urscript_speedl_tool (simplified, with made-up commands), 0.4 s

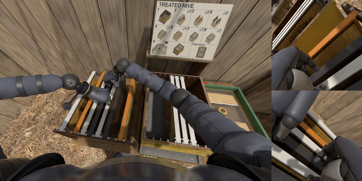R -159 513 411, 3 99 14, -99 1 15, 15, tips 15 25 125, 15 68 126, 6 43 74, -10 40 66, -22 39 60. L -178 515 273, 2 99 14, -99 0 15, 16, tips 15 -25 124, 15 -69 125, 6 -43 74, -10 -40 66, -21 -39 60. Base. Head 0 54. Camera 806, 0 81 58, 100 0 0

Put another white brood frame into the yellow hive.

right: speedl(in_tool([-0.002, -0.004, 0.000, 0.00, 0.00, 0.00]), a=5)
right: rq_move(215)
right: set_thumb([0.000, 0.000, 0.000])
right: set_index([0.000, 0.000, 0.000])
right: set_middle([0.000, 0.000, 0.000])
right: set_ring([0.000, 0.000, 0.000])
right: set_little([0.000, 0.000, 0.000])
left: speedl(in_tool([-0.002, -0.001, -0.002, 0.00, 0.00, 0.00]), a=5)
left: rq_move(214)
left: set_thumb([0.000, 0.000, 0.000])
left: set_index([0.000, 0.000, 0.000])
left: set_middle([0.000, 0.000, 0.000])
left: set_ring([0.000, 0.000, 0.000])
left: set_little([0.000, 0.000, 0.000])
set_base([0.000, 0.000, 0.038])
set_head([0.00, 0.00])
